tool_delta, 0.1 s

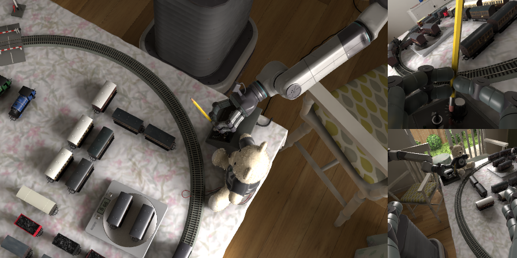R -337 978 884, 76 32 -57, -65 23 -73, 126, tips 0 -75 146, 12 74 147, -12 74 147. L 134 1253 525, -79 32 -53, -36 46 81, 0, tips 0 10 129, 12 -6 131, -12 -7 130. Camera 1336, 6 92 38, 100 -6 0

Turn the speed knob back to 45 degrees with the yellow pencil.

R500500500 L500501502500501499500t500479479i500518486m500515493
